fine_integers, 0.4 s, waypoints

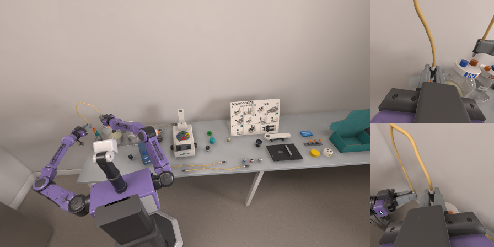R 722 108 289, 82 56 -15, 56 -83 0, 14. L 748 239 221, 80 -59 -14, -59 -81 0, 14. Base. Camera -529 -235 1185, 71 -19 -68, -32 -95 -6
72245,10759,28866,-20291,-6316,-17538,1437,74833,23881,22084,20027,-6572,17361,1438,0,0,0

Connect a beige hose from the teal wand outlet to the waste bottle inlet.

73055,11222,28141,-20287,-6271,-17517,0,76123,23005,20845,20026,-6507,17467,0,5,0,1
